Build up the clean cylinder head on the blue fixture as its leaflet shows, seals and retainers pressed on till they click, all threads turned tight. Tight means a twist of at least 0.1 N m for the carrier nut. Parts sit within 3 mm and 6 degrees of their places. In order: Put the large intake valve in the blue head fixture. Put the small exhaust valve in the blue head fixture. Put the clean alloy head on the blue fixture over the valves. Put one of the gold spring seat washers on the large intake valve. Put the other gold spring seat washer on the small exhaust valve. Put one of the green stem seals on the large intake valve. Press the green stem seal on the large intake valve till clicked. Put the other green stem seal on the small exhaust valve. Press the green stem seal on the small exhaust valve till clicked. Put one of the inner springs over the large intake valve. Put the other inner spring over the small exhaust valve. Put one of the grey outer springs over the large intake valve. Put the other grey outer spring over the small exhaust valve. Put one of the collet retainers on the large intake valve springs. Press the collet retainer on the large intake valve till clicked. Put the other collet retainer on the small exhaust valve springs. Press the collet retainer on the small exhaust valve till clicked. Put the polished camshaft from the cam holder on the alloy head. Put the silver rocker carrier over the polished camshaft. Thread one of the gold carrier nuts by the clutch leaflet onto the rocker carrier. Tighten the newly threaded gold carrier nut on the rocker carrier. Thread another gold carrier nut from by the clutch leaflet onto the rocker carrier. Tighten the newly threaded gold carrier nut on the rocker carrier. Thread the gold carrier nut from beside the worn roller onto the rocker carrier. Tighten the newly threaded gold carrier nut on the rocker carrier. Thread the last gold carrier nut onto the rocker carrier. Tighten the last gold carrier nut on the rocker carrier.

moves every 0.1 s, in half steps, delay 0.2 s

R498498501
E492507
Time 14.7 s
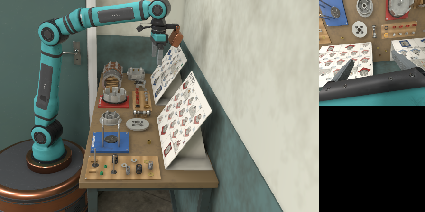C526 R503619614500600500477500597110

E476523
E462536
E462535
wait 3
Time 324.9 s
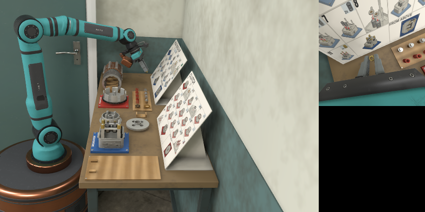C526 R489670712553584492485500401015

R475482330500526500500
R475480329500528500500
R474480328498528501500
R474480328498528501500
R474480329498526501500
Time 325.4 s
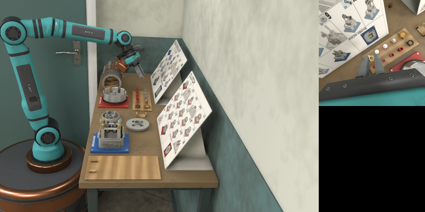C526 R484666678551584483467501405015

R474482329498526501500
R474480330498526501500
R474480328497528499500
R474480328497528499500
R473482329497528499500
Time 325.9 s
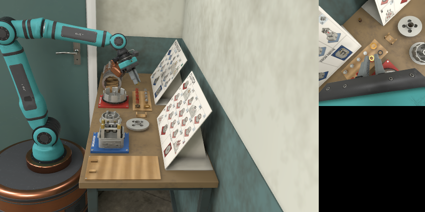C526 R479663643547585475451501413015

R473482330498526501500
R473482329498526501500
R473480329498526501500
R473480327497526500500
R474480328497528500500
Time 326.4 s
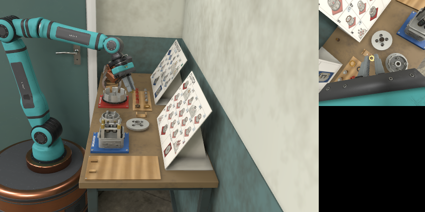C526 R474660609541585467437501423015

R474480329497528500500
R472480329497528500500
R473482331497526500500
R474484339497524500500
R480488354499522502500
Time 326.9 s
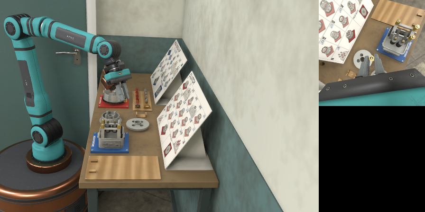C526 R469656575535585459424500435015

R488504390499516502500
R499516430
R502520465
R502510487498502499500
hold
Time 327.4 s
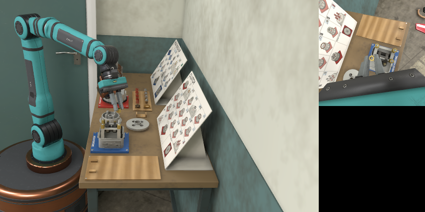C526 R467657551529585456417500445015

hold
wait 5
R498498503
hold
hold
R498510503
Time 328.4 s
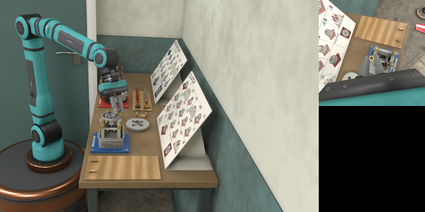C526 R467658550529584455416500445015

R497524505
R498536506
R498538503
R499534502
R497526501
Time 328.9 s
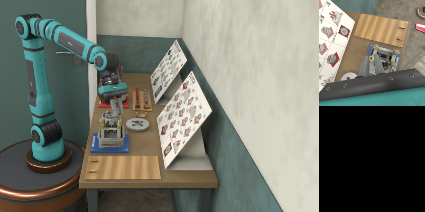C526 R467663551529584455416500445015

R498520503
hold
hold
hold
R499496502500500500500
hold
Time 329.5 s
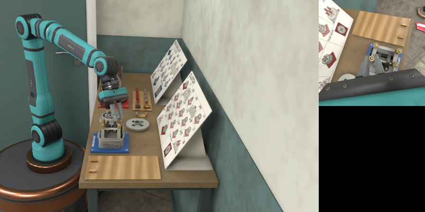C526 R467667550529584455416500446015

hold
hold
R497498501
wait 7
R497498501500500500510
R497498501500500500507
R497496501502502501500
R498498503513510506500
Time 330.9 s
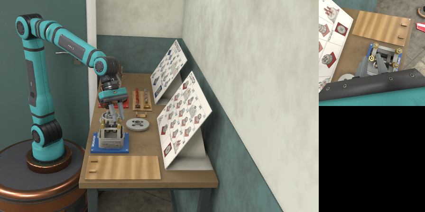C526 R467667550529584455416500445022

R499498504526522515500
R500500504538530519500
R501502503543534521500
R499502502546534520500
R497502501549536518500
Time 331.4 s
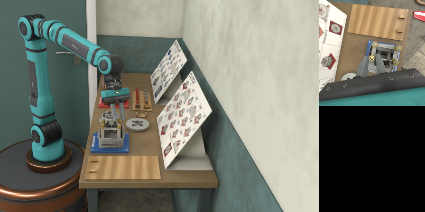C526 R467667551516593467409500458022

R497500503550536516500
R497500503548534515500
R497498503535526510500
hold
R497498504508506502500
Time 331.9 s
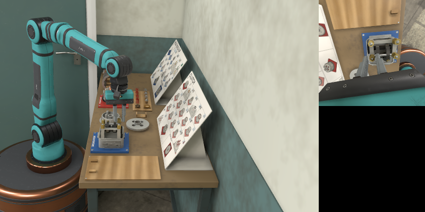C526 R467668551501600496402500480022

hold
hold
hold
R498496502500500500478
hold
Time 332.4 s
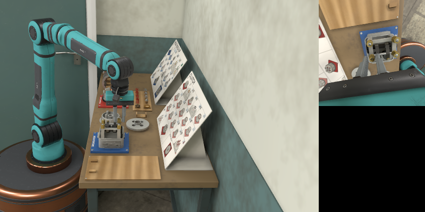C526 R467668551500600500401500483022

hold
hold
R500498502500520498500
R500498502500560498500
R500498502500600500500
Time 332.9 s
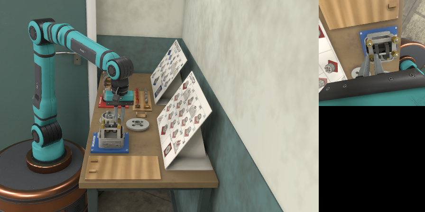C526 R467668551500600500401500484013

R500498502500624500500
R500498502500634500500
R499498502499636498500
R498498501499638498500
R498498501499638498500
